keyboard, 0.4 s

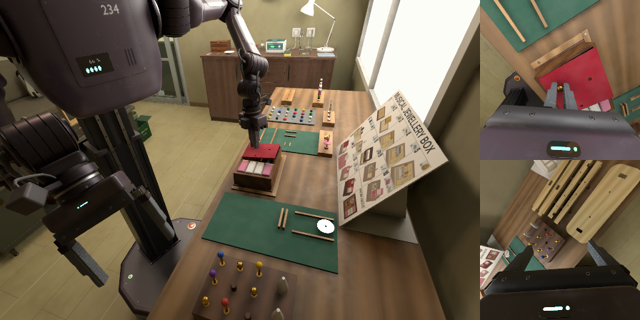R -184 320 199, 47 82 -32, -85 32 -43, 110. L 33 468 738, 7 99 -14, 61 -15 -78, 12. Base. Camera 550, -3 59 81, 100 5 0

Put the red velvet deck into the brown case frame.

L> d1 f7 s1 i4 j2 x12
